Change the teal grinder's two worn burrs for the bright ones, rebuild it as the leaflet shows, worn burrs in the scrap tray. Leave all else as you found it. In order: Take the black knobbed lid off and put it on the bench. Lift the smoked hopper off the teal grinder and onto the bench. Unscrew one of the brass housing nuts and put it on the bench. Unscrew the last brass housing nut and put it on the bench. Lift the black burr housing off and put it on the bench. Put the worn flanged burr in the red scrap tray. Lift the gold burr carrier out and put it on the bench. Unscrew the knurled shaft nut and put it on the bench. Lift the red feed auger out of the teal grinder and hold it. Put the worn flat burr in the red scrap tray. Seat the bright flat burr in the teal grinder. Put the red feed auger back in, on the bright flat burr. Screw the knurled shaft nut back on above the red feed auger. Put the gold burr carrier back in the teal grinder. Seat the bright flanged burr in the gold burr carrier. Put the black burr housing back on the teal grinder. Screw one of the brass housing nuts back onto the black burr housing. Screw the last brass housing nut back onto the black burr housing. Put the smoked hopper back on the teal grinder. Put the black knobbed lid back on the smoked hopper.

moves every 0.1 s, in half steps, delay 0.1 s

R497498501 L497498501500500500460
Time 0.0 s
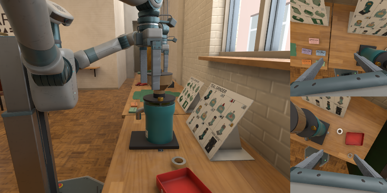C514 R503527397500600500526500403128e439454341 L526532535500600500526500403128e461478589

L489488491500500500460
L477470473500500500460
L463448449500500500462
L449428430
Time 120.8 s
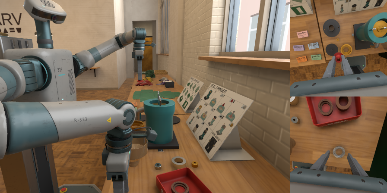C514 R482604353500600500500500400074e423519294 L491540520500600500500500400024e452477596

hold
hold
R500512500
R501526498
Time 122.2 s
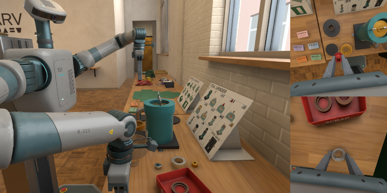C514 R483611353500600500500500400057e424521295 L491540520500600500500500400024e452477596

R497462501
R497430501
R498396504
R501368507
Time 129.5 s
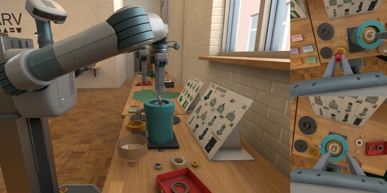C514 R515544450500600500518500402065e489485369 L498540503499600500501500400024e465472580

R485496352498388499500 L540498397e557488407
R483504351498386499500 L539498399
R483524358497386501500e450550383 L536498400
R484552369497386501500e453564395 L536498400
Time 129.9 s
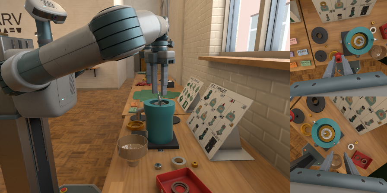C514 R514543428501600501570500429042e483490349 L505540487499600500501500400024e473469566

R487580392497390501500e458570410 L536500400
R490600417497392501500 L538504401
R492606442497386501500 L538510401
R492608462500380500500 L534518410
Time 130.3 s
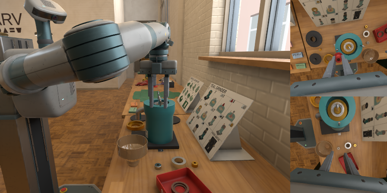C514 R512553409500600500598500480042e476500334 L511540472499600501501501400024e480469551

R494612473500374500500 L525532430
R495620481500372500500e488572477 L518536453
R496630485500370500500 L508528475
R496636489500372500500
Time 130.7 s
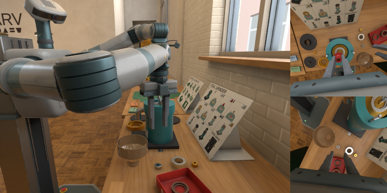C514 R511571404500600500590500544042e473512328 L516544459500600501500501400024e486471539

R496642494500378500500
R497634497501390498500
R498614499501410498500
R497584501501434498500
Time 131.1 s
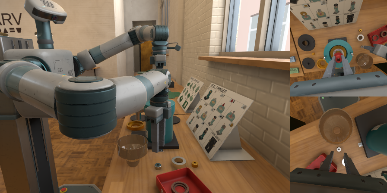C514 R511592402499600500544500590042e472524327 L516546458500600500501500400024e486473537

R497548501499460497500
hold
hold
R499500502500498500500
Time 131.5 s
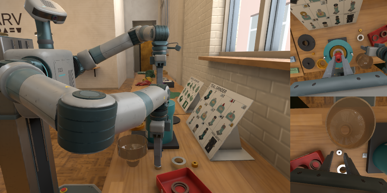C514 R511603402500600500516500599042e471529327 L516546458500600500500500400024e486473537

hold
hold
hold
hold
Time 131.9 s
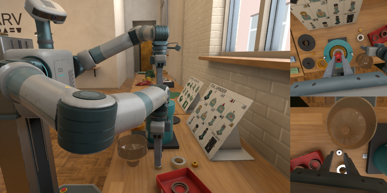C514 R511603402500600500515500599042e472529327 L516546458500600500500500400024e486473537

R497498503
R498498504 L498498506
R498498506 L497498507e499498502
hold
L498498506
hold
